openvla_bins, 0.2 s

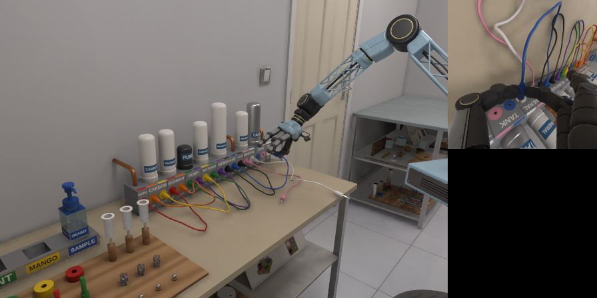R 227 25 1548, -58 81 -3, -50 -39 -77, 7, tips 0 -18 156, 30 95 176, 0 13 159, -30 94 176. Base. Camera 1415, 0 -95 -33

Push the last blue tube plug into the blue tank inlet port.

115 140 146 116 124 138 0 128 128 128 128 128 128 128 128 128 128 128 128 128 128 128
